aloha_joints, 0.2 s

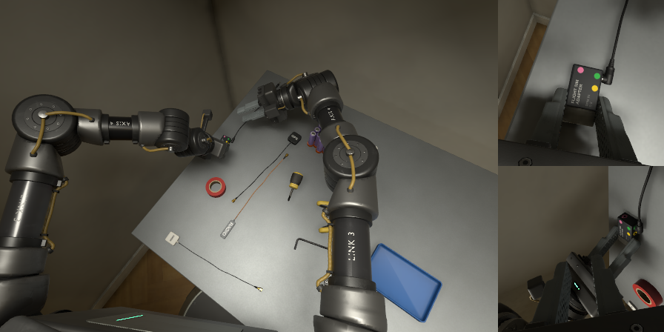R joints 86 9 -103 32 -38 71 151, 683 -26 118, -18 90 -39, -19 -42 -89, 22. L joints 99 11 -119 94 -49 -19 150, 625 52 18, 47 -17 -87, -36 -93 0, 29. Torso joints 662. Base. Camera 206 -153 793, 41 12 -90, 12 -99 -7
[1.736, 0.189, -2.069, 1.638, -0.847, -0.327, 2.621, 0.27, 1.503, 0.152, -1.801, 0.561, -0.660, 1.247, 2.632, 0.20, 0.662, 0.000, 0.000, 0.000]

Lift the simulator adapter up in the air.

[1.754, 0.189, -2.066, 1.642, -0.854, -0.313, 2.628, 0.00, 1.503, 0.154, -1.799, 0.564, -0.662, 1.245, 2.632, 0.20, 0.662, 0.000, 0.000, 0.000]
